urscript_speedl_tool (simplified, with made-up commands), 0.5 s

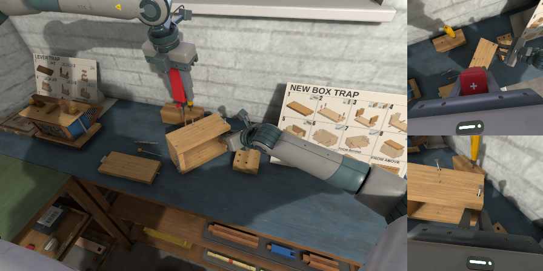R 54 569 573, -43 59 68, 85 0 53, 19. L -77 340 522, 10 97 20, 89 0 -45, 42. Base. Camera 636, -3 70 71, 100 4 0

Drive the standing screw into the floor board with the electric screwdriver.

right: speedl(in_tool([0.000, 0.000, -0.001, 0.00, 0.00, 0.00]), a=5)
right: rq_move(255)
left: speedl(in_tool([0.056, 0.001, 0.014, 0.00, 0.00, 0.00]), a=5)
left: rq_move(190)
set_base([0.000, 0.000, 0.000])
